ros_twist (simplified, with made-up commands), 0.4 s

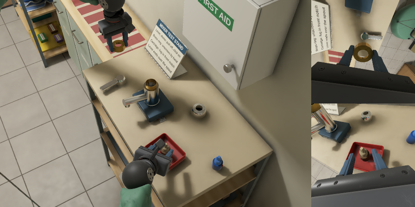R 739 -1 78, 50 65 -58, 79 -61 -1, 47. L 661 397 206, 0 0 -100, -95 -30 0, 48. Base. Camera 605 -571 1090, 12 60 -79, 98 -21 -1

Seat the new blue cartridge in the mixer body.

right_twist: {linear: {x: 0.115, y: -0.117, z: 0.031}, angular: {x: -0.01, y: 0.01, z: 0.00}}
right_gripper: {position: 0.047}
left_twist: {linear: {x: 0.001, y: 0.000, z: -0.001}, angular: {x: 0.00, y: 0.00, z: 0.00}}
left_gripper: {position: 0.038}
cmd_vel: {linear: {x: 0.000, y: 0.000}, angular: {z: 0.000}}
